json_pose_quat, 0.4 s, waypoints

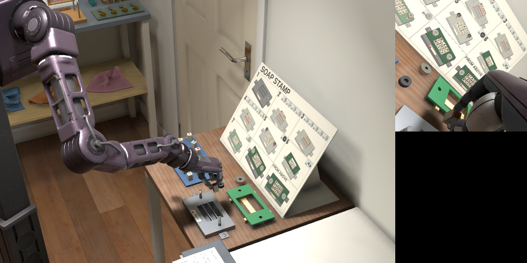R 309 -474 86, 11 -21 -97, 85 -48 20, 3, tips 12 27 104, 14 49 105, 5 38 53, -8 34 48, -18 35 43. Base. Camera -658 -1270 1140, 61 54 -57, 65 -76 -3
{"arm": {"position": [0.309, -0.474, 0.086], "rotation": [0.119, 0.861, 0.494, -0.007], "gripper": 0.003, "thumb": [0.012, 0.027, 0.104], "index": [0.014, 0.049, 0.105], "middle": [0.005, 0.038, 0.053], "ring": [-0.008, 0.034, 0.048], "little": [-0.018, 0.035, 0.043]}, "base": [0.000, 0.000, 0.000]}

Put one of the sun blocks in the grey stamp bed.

{"arm": {"position": [0.271, -0.514, 0.051], "rotation": [0.142, 0.838, 0.526, -0.012], "gripper": 0.000, "thumb": [0.014, 0.039, 0.100], "index": [0.016, 0.037, 0.101], "ring": [-0.009, 0.036, 0.047], "little": [-0.018, 0.035, 0.042]}}
